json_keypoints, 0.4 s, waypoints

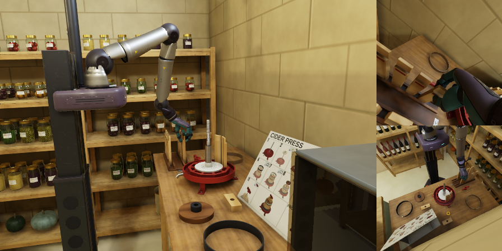R 442 210 141, 0 0 -100, 100 0 0, 14, tips 15 32 124, 24 62 125, 7 61 125, -10 40 66, -21 39 59. Base. Camera 199 -1204 515, 19 96 -20, 98 -20 -3
{"arm": {"points": [442.7, 209.6, 261.1, 425.4, 209.6, 141.1, 459.5, 209.5, 141.1], "thumb": [15.4, 32.3, 123.8], "index": [23.6, 61.7, 125.4], "middle": [6.6, 61.0, 125.1], "ring": [-9.7, 40.1, 66.0], "little": [-21.3, 39.2, 59.4]}, "base": [0.0, 0.0, 0.000]}

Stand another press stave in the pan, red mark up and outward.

{"arm": {"points": [442.6, 209.5, 259.5, 428.3, 209.1, 139.5, 457.1, 208.8, 139.5], "thumb": [15.3, 33.7, 124.0], "index": [23.5, 59.4, 125.3], "middle": [6.6, 58.8, 125.2], "ring": [-9.7, 39.7, 65.8], "little": [-21.2, 39.2, 59.0]}, "base": [0.0, -0.7, 0.000]}
